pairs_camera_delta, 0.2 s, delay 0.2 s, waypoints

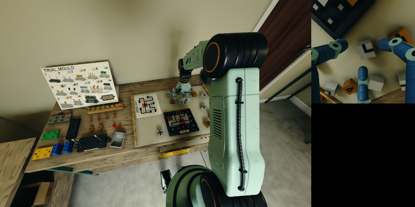R 191 -34 769, 8 73 68, -43 -59 68, 54, tips 0 -35 147, 31 18 147, -31 17 146. Base. Camera 682, 0 -59 -80

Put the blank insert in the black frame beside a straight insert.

position x=+18 y=-35 z=+31 rotation rx=+4.0 ry=-6.7 rz=-5.6 grip=+1 thumb thumb_x=+0 thumb_y=+1 thumb_z=+0 index index_x=+0 index_y=+0 index_z=+0 middle middle_x=+0 middle_y=+0 middle_z=+0 | base forward=-1 left=+0 turn_left=+0.0
